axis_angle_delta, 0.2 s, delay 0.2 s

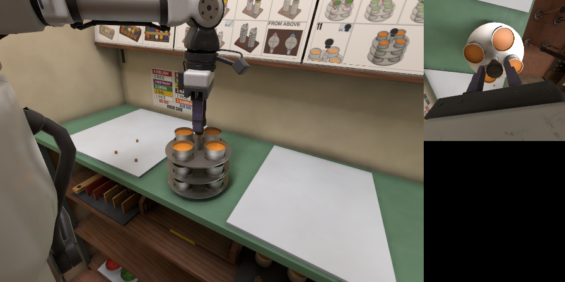R 649 114 176, 0 0 -100, -93 -38 0, 42. Camera 274 -114 364, 78 40 -48, 48 -88 5

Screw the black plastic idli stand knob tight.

position: 0.0 0.0 -0.1; rotation: 0.00 -0.01 1.00 54.2
